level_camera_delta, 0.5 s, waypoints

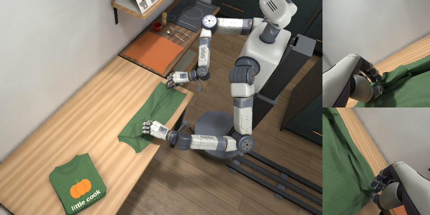R 136 1082 897, -41 90 18, -91 -39 -12, 9, tips 15 36 123, 21 62 126, 3 59 125, -13 61 122, -29 64 110. L -1 1067 588, -59 73 35, 68 68 -26, 11, tips 15 -35 123, 21 -60 126, 4 -63 126, -14 -60 123, -29 -64 110. Base. Camera 1917, 6 83 56, 100 -7 0

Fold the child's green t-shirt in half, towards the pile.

R486431504496467458522t500488501i500508500m501511500r500509499l501509499 L488440488468498442520t500512501i500490500m500492500r501490500l501492499 B500500500
